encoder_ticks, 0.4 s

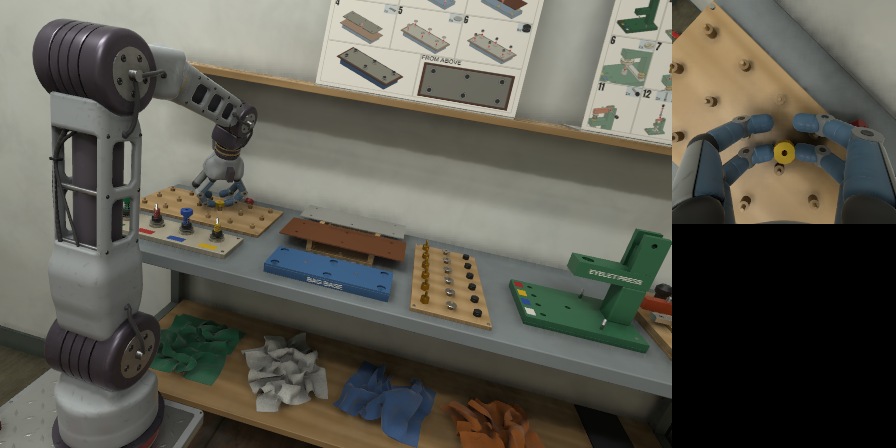R joints 3 -3 112 18 59 34, 739 41 7, 24 25 -94, 71 -70 0, 18, tips 18 -17 131, 18 17 130, -18 18 131, -18 -18 131. Torso joints 52. Base. Camera -172 -417 379, 92 14 -36, 21 -97 15
2084,2016,3321,2251,2714,2431,18,18,-17,131,18,17,130,-18,18,131,-18,-18,131,52,0,0,2048

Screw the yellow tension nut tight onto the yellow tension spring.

2084,2015,3312,2247,2727,2434,8,18,-13,128,18,8,126,-18,9,126,-18,-8,126,52,0,0,2048
